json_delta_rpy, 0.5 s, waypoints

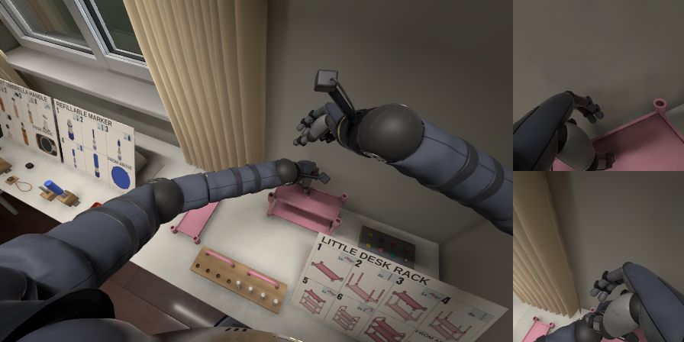R 499 -21 487, 15 57 -81, 97 -26 0, 24, tips 15 27 124, 24 66 126, 7 66 125, -10 40 66, -22 39 60. L 586 -96 177, -3 -32 -95, -97 24 -6, 52, tips 15 -14 124, 24 -81 125, 6 -81 125, -10 -40 66, -21 -39 59. Base. Camera 123 13 846, 59 10 -80, 18 -98 0

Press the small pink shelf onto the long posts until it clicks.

{"right": {"position": {"x": 0.0, "y": 0.2, "z": -0.2}, "thumb": {"thumb_x": 0.2, "thumb_y": 0.0, "thumb_z": 0.0}, "ring": {"ring_x": -0.1, "ring_y": 0.2, "ring_z": -0.6}, "little": {"little_x": 0.5, "little_y": 0.5, "little_z": -0.4}}, "left": {"position": {"x": 0.1, "y": -0.6, "z": -26.5}, "rotation": {"roll": 0.0, "pitch": -0.1, "yaw": 0.1}, "grip": 0.58, "thumb": {"thumb_x": -0.1, "thumb_y": 2.7, "thumb_z": 0.0}, "index": {"index_x": 0.2, "index_y": -0.7, "index_z": 0.0}, "middle": {"middle_x": 0.0, "middle_y": -0.7, "middle_z": 0.2}, "ring": {"ring_x": 0.5, "ring_y": -0.1, "ring_z": 1.0}, "little": {"little_x": 0.4, "little_y": -0.1, "little_z": 0.4}}, "base": {"forward": 0.2, "left": 0.0, "turn_left": 0.0}}
